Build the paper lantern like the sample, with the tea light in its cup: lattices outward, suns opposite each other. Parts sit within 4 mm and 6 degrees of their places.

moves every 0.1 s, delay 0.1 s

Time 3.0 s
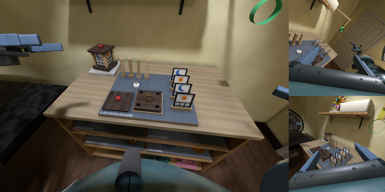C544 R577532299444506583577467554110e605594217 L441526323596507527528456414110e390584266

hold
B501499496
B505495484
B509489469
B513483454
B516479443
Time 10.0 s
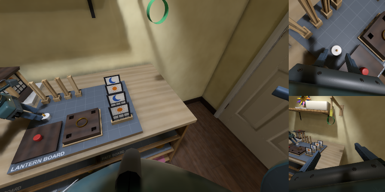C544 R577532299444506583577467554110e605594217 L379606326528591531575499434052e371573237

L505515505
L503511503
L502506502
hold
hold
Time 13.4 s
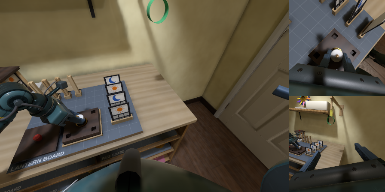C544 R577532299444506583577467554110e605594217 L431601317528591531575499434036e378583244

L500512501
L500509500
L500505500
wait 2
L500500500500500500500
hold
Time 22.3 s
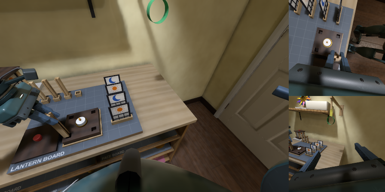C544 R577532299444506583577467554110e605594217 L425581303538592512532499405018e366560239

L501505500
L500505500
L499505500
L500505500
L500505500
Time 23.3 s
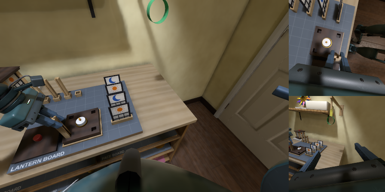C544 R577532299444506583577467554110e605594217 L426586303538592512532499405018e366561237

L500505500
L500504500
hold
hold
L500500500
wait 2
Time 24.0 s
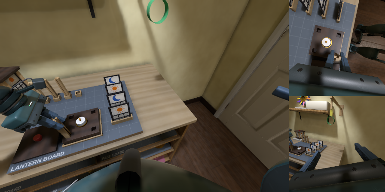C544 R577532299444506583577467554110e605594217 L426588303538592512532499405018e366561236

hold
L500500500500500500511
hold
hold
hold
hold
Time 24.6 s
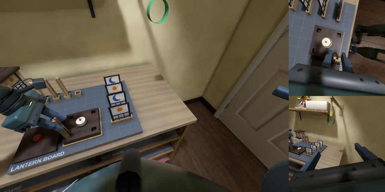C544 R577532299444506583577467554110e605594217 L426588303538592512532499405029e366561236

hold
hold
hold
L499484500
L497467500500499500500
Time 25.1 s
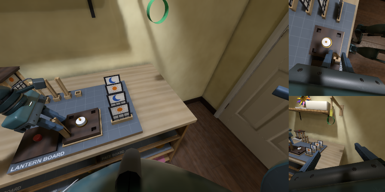C544 R577532299444506583577467554110e605594217 L426587303538592512532499405029e366561236

L492455504500496500500
L488453509500492499500
L484466517500487499500e500487514
L481483523500482500500e499488508
L479495525500480500500e500494505
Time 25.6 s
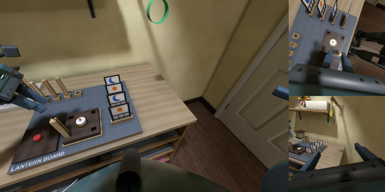C544 R577532299444506583577467554110e605594217 L420567308536592518546499411029e366556243

L480501525500480500500
L480504526500480500500
L480504526500480500500
L479504525500480500500
L479504525501481500500
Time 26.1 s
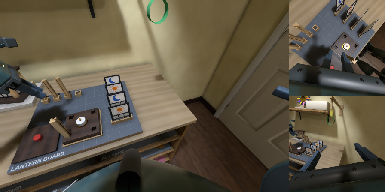C544 R577532299444506583577467554110e605594217 L409568322527592529575498434029e367556247

L479504525501481501500
L479504525500480501500
L480504525500480500500
L479504524500480500503
L479503524501480500500
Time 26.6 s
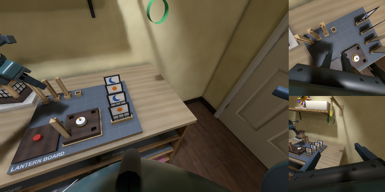C544 R577532299444506583577467554110e605594217 L398570335514592537594499466029e369557253

L479503524501480500500
L479504524500481500500
L479504524500481500500
L480504524500480500500
L479504523500480501500
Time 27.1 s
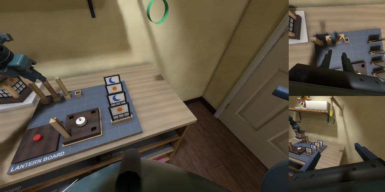C544 R577532299444506583577467554110e605594217 L386572348500592539600499502032e373558261

L481508522500482501500
L484512519501484500500
L490516513501488500500
L495516507500493500500
L498511503500497500500
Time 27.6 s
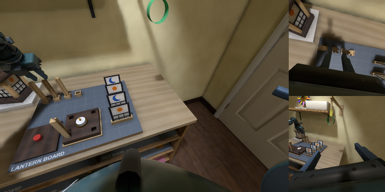C544 R577532299444506583577467554110e605594217 L378578358489592538595499530032e378559269

hold
hold
hold
hold
L498511505500499501500
L496522510500499502495
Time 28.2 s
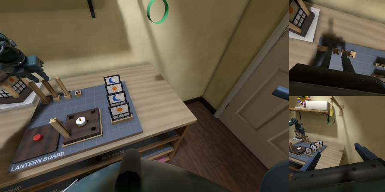C544 R577532299444506583577467554110e605594217 L378580358488592538595499532032e378560269

L496525510
L497519508
L498510504
hold
hold
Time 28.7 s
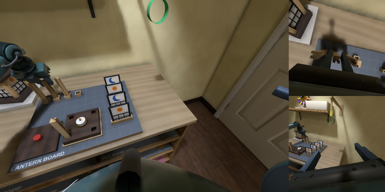C544 R577532299444506583577467554110e605594217 L376590362486592537595501532027e380563270

L500500500500500500483
hold
hold
hold
hold
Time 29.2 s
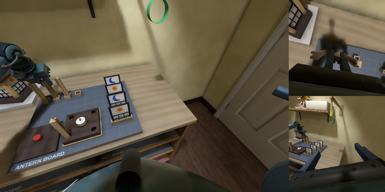C544 R577532299444506583577467554110e605594217 L376590363486592538595501532018e380563270

hold
L500486500
L503474498
L514475488
L525485476
L532491468
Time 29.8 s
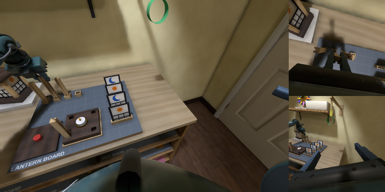C544 R577532299444506583577467554110e605594217 L380581359486592538595501532018e379560271

L536494465500500499500
L538496464e494507485
L538496464e495505488
L538496464e493496489
L537496465499500499500e491489489
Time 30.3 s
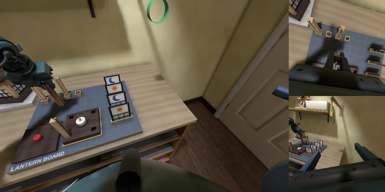C544 R577532299444506583577467554110e605594217 L400578340487591538595500532018e375562262

L534496467e493487493
L530498472e495488496
L521504481e496490497
L511509490
L504508496
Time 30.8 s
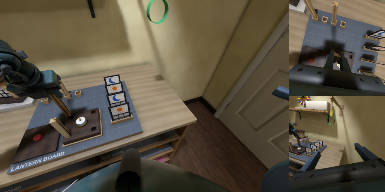C544 R577532299444506583577467554110e605594217 L414578326487592538595500532018e371557258

hold
hold
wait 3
L499502502
L498504503
L498504503
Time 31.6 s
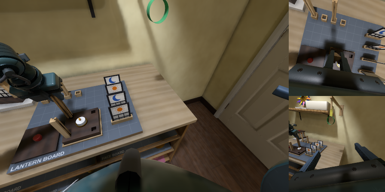C544 R577532299444506583577467554110e605594217 L414579326487592538595500532018e371557257

L498504502
L498504502
L498505502
L499505501
L500505500
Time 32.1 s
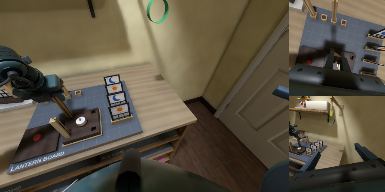C544 R577532299444506583577467554110e605594217 L413582327487592538595500532018e371558257

L501505500
L500505500
L500505500
L500505500
L500505500
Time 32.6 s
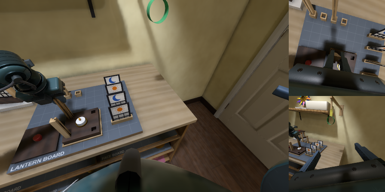C544 R577532299444506583577467554110e605594217 L414585327487592538595500532018e371558256

L500505500
L500505500
L500505500
L500505500
L500504500
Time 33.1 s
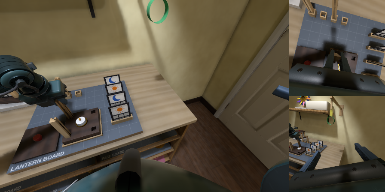C544 R577532299444506583577467554110e605594217 L414587327487592538595500532018e371559255

hold
hold
L500501500500500500511
hold
hold
hold
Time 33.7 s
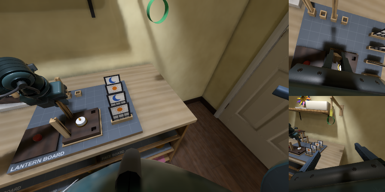C544 R577532299444506583577467554110e605594217 L414588327487592538595500532027e370559255

hold
hold
hold
L500485499
L500469497
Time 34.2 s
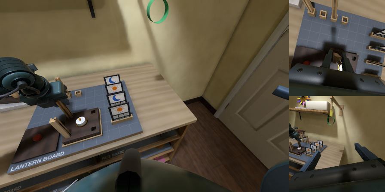C544 R577532299444506583577467554110e605594217 L414588327487592538595500532029e370559255

L498459498
L491460502e499483507
L476475511e495485497
L462492519
L455503524
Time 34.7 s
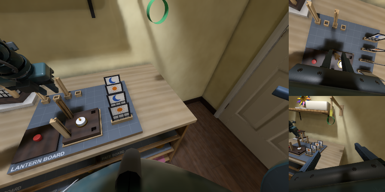C544 R577532299444506583577467554110e605594217 L409571329487592538595500532029e370553258

L454505525500500500503
L455506524
L455506524
L455506525
L456506525
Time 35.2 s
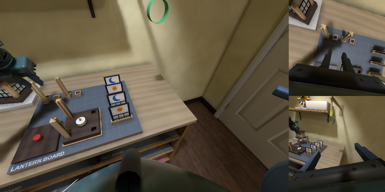C544 R577532299444506583577467554110e605594217 L385573342488592537595499532032e369552256

L460507523
L466508520
L478510514
L490511510
L496508505
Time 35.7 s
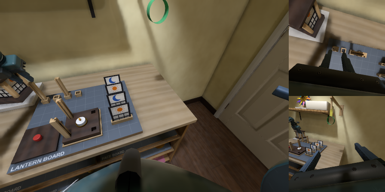C544 R577532299444506583577467554110e605594217 L366577353488592537595499532032e372552261

hold
hold
L501500500
hold
hold
L499512505
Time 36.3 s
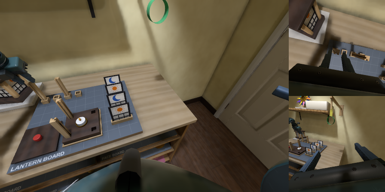C544 R577532299444506583577467554110e605594217 L365579354488592538595500532032e372553262

L498523509500500501495
L497525510
L497519507
L498510504
hold
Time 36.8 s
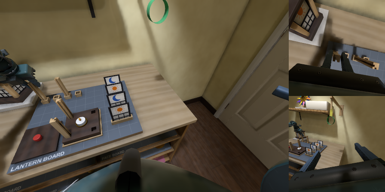C544 R577532299444506583577467554110e605594217 L364589358487592537595501532027e374556264

L500500500
L500500500500500500483
hold
hold
hold
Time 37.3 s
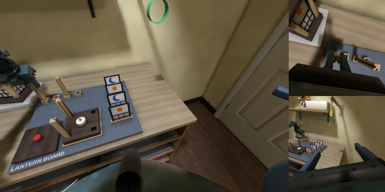C544 R577532299444506583577467554110e605594217 L364589358487592538595501532018e374556264

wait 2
L500485500
L503472499
L514470495
L528478491
L540488487
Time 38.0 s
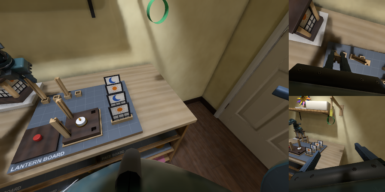C544 R577532299444506583577467554110e605594217 L366581357487592538595500532018e374553265

L548495484500500499500
L552499483
L552499483
L553500483
L553500483
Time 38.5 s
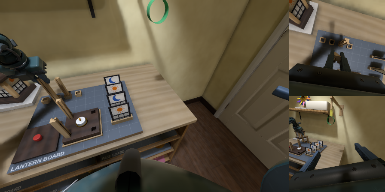C544 R577532299444506583577467554110e605594217 L391577349487592538595500532018e373555263

L553499483
L552499483
L552499484e512500519
L552499484e510491519
L548499485499501499500e509482519
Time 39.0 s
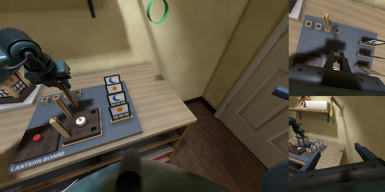C544 R577532299444506583577467554110e605594217 L419576339487592538595500532018e378557270

L542500486e508480517
L528505491e504484510
L515510495e502494504
L506508498
hold
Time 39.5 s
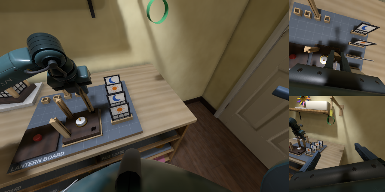C544 R577532299444506583577467554110e605594217 L437578333488592538595500532018e381549277

hold
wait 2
L499501501
L499502502
L498503503500499500500
L498504504
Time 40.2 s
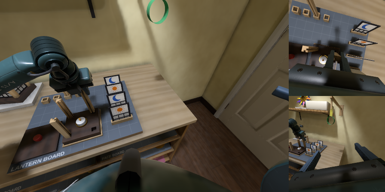C544 R577532299444506583577467554110e605594217 L437579334488592537595500532018e381550277

L499504503
L499504503
L499505502
L499505501
L499505500
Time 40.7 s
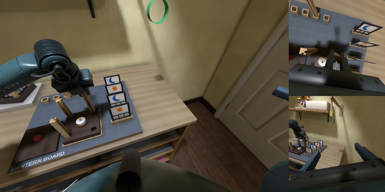C544 R577532299444506583577467554110e605594217 L437582335488592537595500532018e381551277

L500505500
L500505500
L500506500
L500505500
L500505500
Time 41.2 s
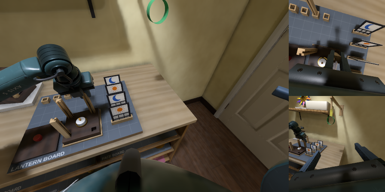C544 R577532299444506583577467554110e605594217 L436584335488592537595500532018e381552276

L500505500
L500506500
L500505500
L500505500
L500504500
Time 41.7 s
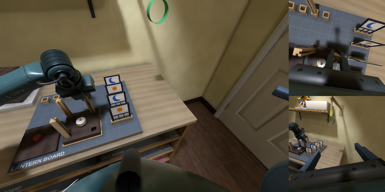C544 R577532299444506583577467554110e605594217 L436587335487592537595500532018e381553276

hold
hold
L500502501500500500511
hold
hold
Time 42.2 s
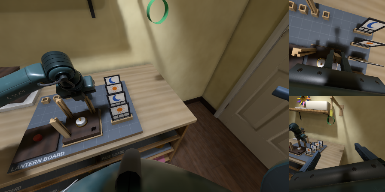C544 R577532299444506583577467554110e605594217 L436588335487592537595500533026e381554276

hold
hold
hold
hold
hold
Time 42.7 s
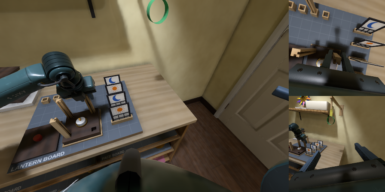C544 R577532299444506583577467554110e605594217 L436588335487592537595500532029e381554276

L500485498
L500470497
L496459499
L490457503e498475502
L477466511e492478494
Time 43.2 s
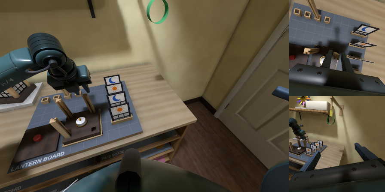C544 R577532299444506583577467554110e605594217 L435575335488592538595500532029e381549277

L466480519
L459495524
L458505525500500500503
L458510525
L458511526
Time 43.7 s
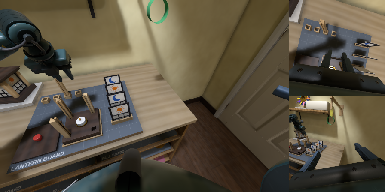C544 R577532299444506583577467554110e605594217 L416569346488592537595499532032e377543272

L457511526
L459511525
L463511523500501501500
L470511520
L481512515
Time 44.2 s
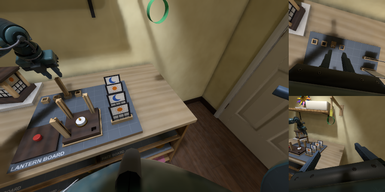C544 R577532299444506583577467554110e605594217 L395575359488592537595500532032e376545271

L491512509501500500500
L497508504
hold
hold
hold
hold
